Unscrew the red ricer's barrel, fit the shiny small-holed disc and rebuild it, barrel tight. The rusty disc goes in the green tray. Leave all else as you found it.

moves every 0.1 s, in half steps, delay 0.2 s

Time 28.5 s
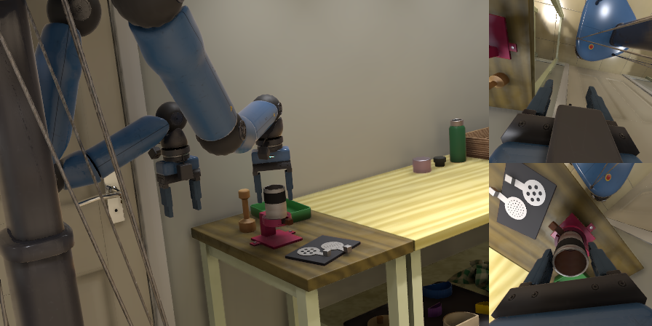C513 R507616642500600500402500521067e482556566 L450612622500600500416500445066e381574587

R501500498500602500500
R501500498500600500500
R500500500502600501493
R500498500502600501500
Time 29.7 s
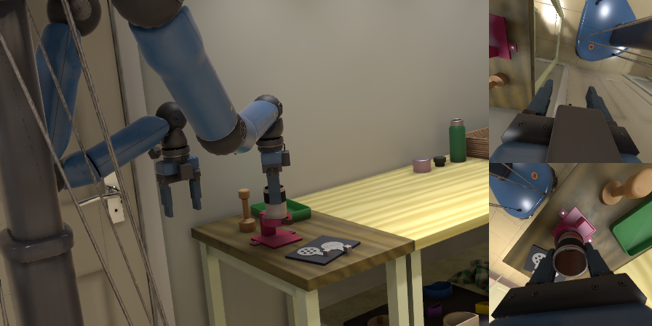C513 R507616642500600500503500600054e482556566 L450612622500600500416500445066e381574587

R500498500500494500490
R500498500500470500500
R500498500500442500500
R500498500500416500500
R500496500500398500500
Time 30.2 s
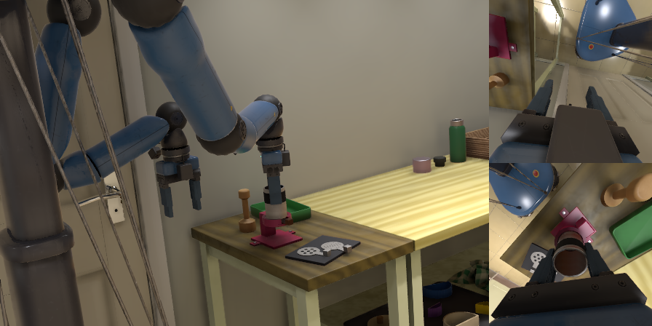C513 R507616642500600500487500599054e482556566 L450612622500600500416500445066e381574587

R500496500500392500500
R500496500500392500500
R500496500500392500500
R500496500500392500500
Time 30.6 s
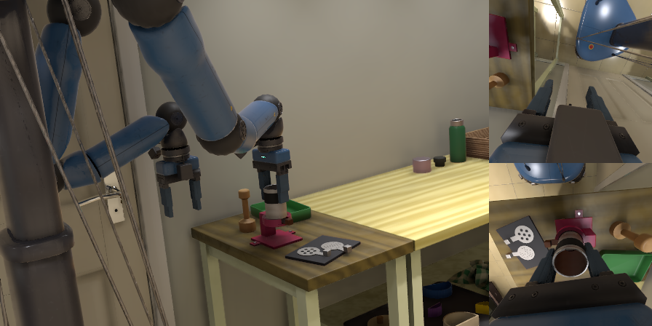C513 R507616642500600500422500563054e482556566 L450612622500600500416500445066e381574587

R500496500500392500500
R500496500500392500500
R500496500500392500500
R500496500500392500500
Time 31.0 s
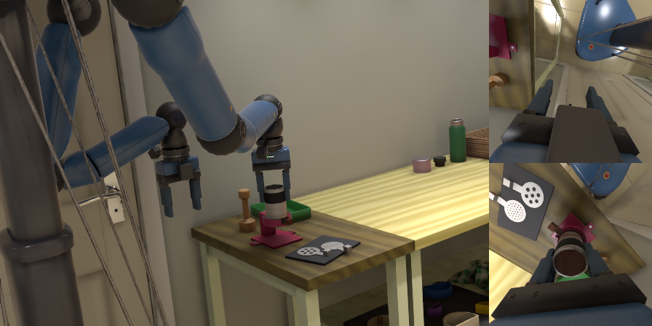C513 R507615642500600500401500486054e482556566 L450612622500600500416500445066e381574587

R501496498500392500500
R501496498500392500500
R502496501500392500500
R502496501500392500500
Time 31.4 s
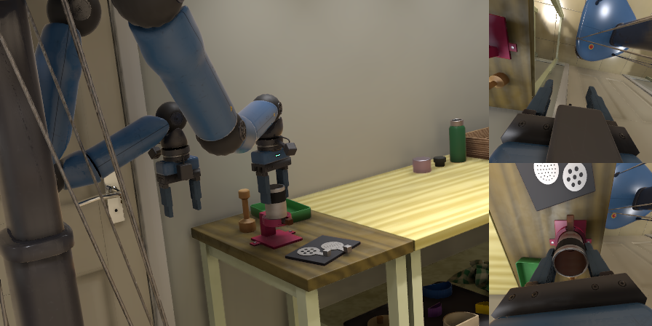C513 R507615642500600500443500418054e482556566 L450612622500600500416500445066e381574587

R502494501500390500500
R502494501500390500500
R502494501500392500500
R500496500501396498500
